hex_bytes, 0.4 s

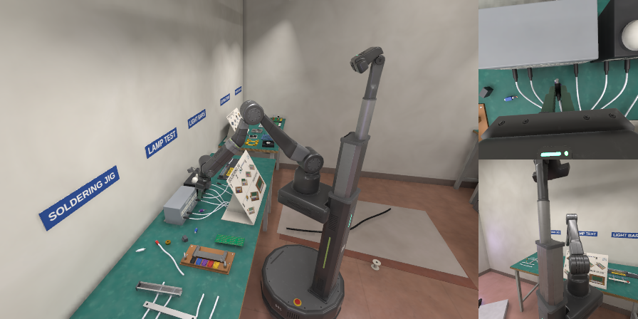R -232 775 1125, -24 97 5, 24 0 97, 10. Base. Camera 1666, 0 43 90, 100 1 0

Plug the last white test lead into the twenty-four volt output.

7E768A9F27F88277EAFEF800800800
